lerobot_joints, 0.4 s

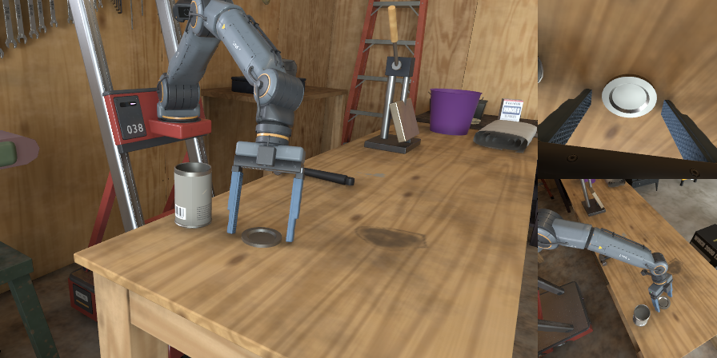R joints 30 51 66 -19 47 51, 769 -473 766, 13 -35 -93, 94 34 0, 103. Torso joints 458. Camera 1164 -1081 1101, -51 81 -30, 84 55 5
{"j1.pos": 30.5, "j2.pos": 50.8, "j3.pos": 66.0, "j4.pos": -18.6, "j5.pos": 47.5, "j6.pos": 50.6, "grip.pos": 80, "t1.pos": 458.4}

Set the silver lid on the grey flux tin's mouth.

{"j1.pos": 30.5, "j2.pos": 50.8, "j3.pos": 65.9, "j4.pos": -18.6, "j5.pos": 47.6, "j6.pos": 50.5, "grip.pos": 51, "t1.pos": 458.4}
